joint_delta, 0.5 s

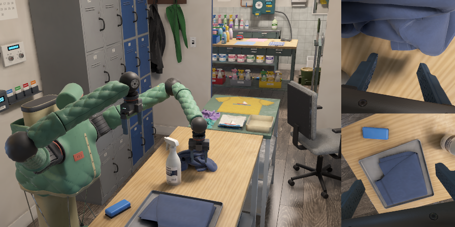R joints 132 43 -93 102 -54 108 -116, 629 -174 1253, 0 0 -100, 0 100 0, 110. L joints 122 42 -119 102 111 -80 -19, 781 221 929, 0 1 -100, 94 34 0, 62. Torso joints 461. Base. Camera 1472 -1411 1861, -44 83 -35, 89 46 -3

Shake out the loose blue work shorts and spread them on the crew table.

R500500500501500500500500 L478508479518473536508500 B500500500
